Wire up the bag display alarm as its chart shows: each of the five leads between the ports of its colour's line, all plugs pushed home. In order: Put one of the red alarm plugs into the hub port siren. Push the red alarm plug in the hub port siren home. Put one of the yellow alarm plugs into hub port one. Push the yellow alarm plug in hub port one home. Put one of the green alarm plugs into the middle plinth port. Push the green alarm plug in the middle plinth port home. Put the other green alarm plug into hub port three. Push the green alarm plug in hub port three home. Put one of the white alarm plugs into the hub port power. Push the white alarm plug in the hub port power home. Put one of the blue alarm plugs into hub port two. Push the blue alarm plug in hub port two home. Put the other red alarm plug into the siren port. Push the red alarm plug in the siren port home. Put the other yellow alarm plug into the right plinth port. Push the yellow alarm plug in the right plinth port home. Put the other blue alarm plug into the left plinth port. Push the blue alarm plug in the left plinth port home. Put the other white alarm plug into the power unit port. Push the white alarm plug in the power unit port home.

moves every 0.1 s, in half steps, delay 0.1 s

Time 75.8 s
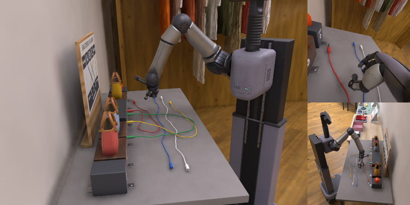C520 R493624598463588528560500580012t515522591i514557591m506536562r492534555e533523555

R569500638501572502500e477510583
R568502637501572502500e477516589
R567508635503572500500e476526592
R566516634503570500500e475534596
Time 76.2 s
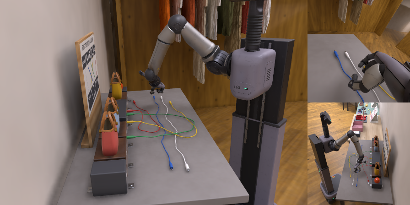C520 R504625620475588541586501551012t515522591i514557591m506536562r492534555e529524569

R557530615503564500500e471546589
R543546587503554500500
R527548553503538500500
R515534527
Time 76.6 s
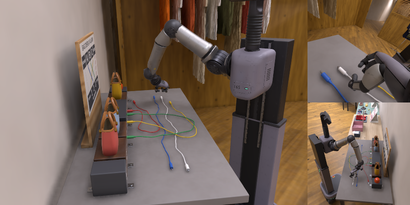C520 R512631636489588547598500522012t515522591i514557591m506536562r492534555e525532581

hold
R504504502500504500500
hold
hold
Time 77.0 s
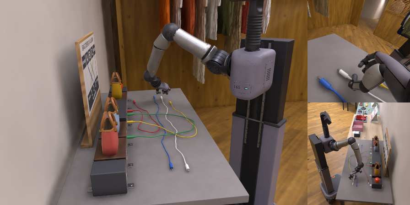C520 R513633637492587548598500517012t515522591i514557591m506536562r492534555e524534583

hold
R496512511
R494528524
R492544533
